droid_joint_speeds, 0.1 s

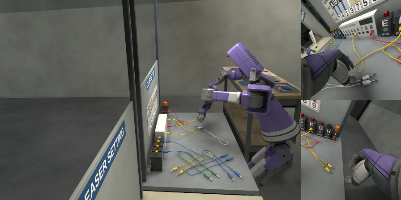R joints 143 86 -113 125 66 -70 53, 458 -351 225, 0 0 -100, 98 -18 0, 26, tips 15 26 124, 24 67 125, 6 67 125, -10 40 66. L joints 115 0 -108 88 77 -106 163, 464 -15 95, 5 -1 -100, -29 -96 0, 26, tips 15 -26 124, 23 -67 126, 6 -67 125, -10 -41 66. Torso joints 442. Base. Camera 0 1768 899, 44 -84 -32, -89 -45 -5

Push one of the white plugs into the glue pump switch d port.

[0.00, 0.00, 0.00, 0.00, 0.00, 0.00, 0.00, 0.73, 0.000, 0.000, 0.000, 0.000, 0.000, 0.000, 0.000, 0.000, 0.000, 0.000, 0.000, 0.000, -0.11, -0.03, -0.07, -0.10, -0.10, 0.08, -0.03, 0.73, 0.000, 0.000, 0.000, 0.000, 0.000, 0.000, 0.000, 0.000, 0.000, 0.000, 0.000, 0.000, 0.000, 0.000, 0.000, 0.00]
